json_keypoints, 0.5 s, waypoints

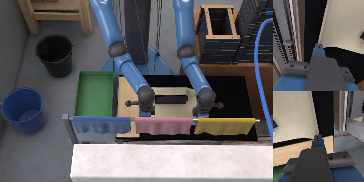R 618 41 55, 11 0 -99, 99 0 11, 2. L 624 320 56, 10 0 -99, -99 1 -10, 2. Base. Camera 1361 -18 1542, -53 1 -85, 0 100 1
{"right": {"points": [604.6, 40.5, 174.7, 607.0, 41.0, 54.2, 628.9, 40.9, 56.7]}, "left": {"points": [611.6, 319.7, 175.8, 613.1, 319.7, 55.3, 635.1, 319.6, 57.6]}, "base": [0.0, 0.0, 0.000]}

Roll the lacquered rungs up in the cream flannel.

{"right": {"points": [553.3, 40.0, 216.1, 580.4, 40.1, 98.7, 599.4, 40.1, 104.8]}, "left": {"points": [558.0, 319.5, 218.5, 585.1, 320.3, 101.1, 604.2, 320.1, 107.2]}, "base": [0.3, 0.0, 0.000]}
